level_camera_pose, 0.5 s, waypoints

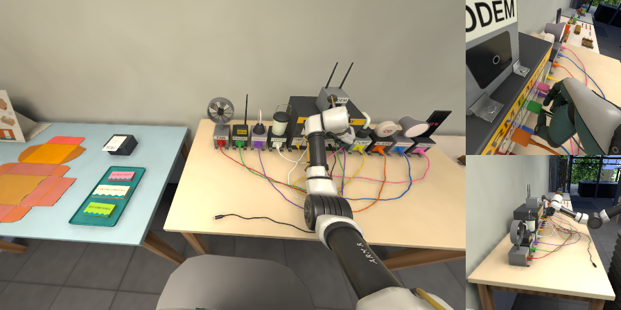R 447 473 530, 1 91 43, 100 1 -3, 7, tips 17 32 106, 18 64 108, 7 43 74, -10 40 66, -21 39 60. Base. Camera 582, 0 74 68, 100 1 0
R612618382501591543600501497007t500500500i500500500m500500500r500500500l500500500 B500500500

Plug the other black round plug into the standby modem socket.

R610609372500591542600501499005t500499500i500498499l501500500
